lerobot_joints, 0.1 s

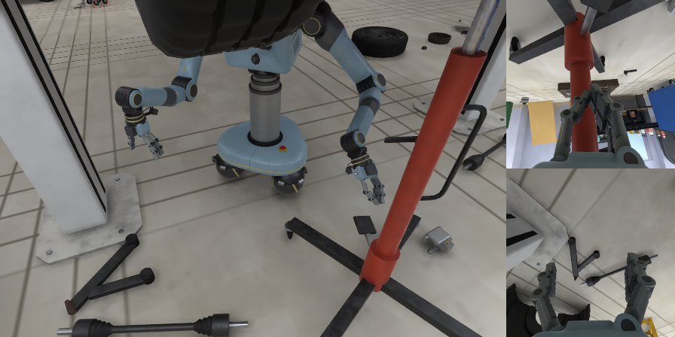R joints 54 0 79 0 -114 0, 628 -240 518, 0 0 -100, 0 100 0, 104. L joints 3 46 98 0 -61 65, 471 610 428, 41 57 -71, -72 68 13, 0. Torso joints 111. Camera 1318 521 1206, -70 -32 -64, -40 92 -2
{"right_j1.pos": 54.4, "right_j2.pos": -0.1, "right_j3.pos": 78.6, "right_j4.pos": -0.2, "right_j5.pos": -114.2, "right_j6.pos": 0.0, "right_grip.pos": 100, "left_j1.pos": 3.2, "left_j2.pos": 45.6, "left_j3.pos": 97.6, "left_j4.pos": 0.4, "left_j5.pos": -61.4, "left_j6.pos": 64.6, "left_grip.pos": 0, "t1.pos": 111.0}

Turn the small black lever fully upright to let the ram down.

{"right_j1.pos": 54.3, "right_j2.pos": -0.1, "right_j3.pos": 78.6, "right_j4.pos": -0.1, "right_j5.pos": -114.1, "right_j6.pos": 0.0, "right_grip.pos": 100, "left_j1.pos": 6.3, "left_j2.pos": 42.8, "left_j3.pos": 101.3, "left_j4.pos": -11.6, "left_j5.pos": -68.5, "left_j6.pos": 70.2, "left_grip.pos": 0, "t1.pos": 111.0}
